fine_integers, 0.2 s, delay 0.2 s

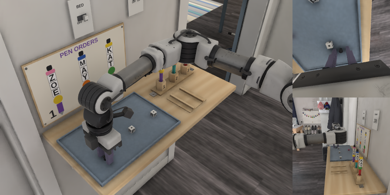R 601 401 20, 0 0 -100, -100 2 0, 29. Camera 170 684 670, 52 -56 -65, -73 -68 -1
60143,40123,2017,21990,-22416,-21,2861

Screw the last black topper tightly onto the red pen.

60146,40112,2034,21982,-22418,-21,861
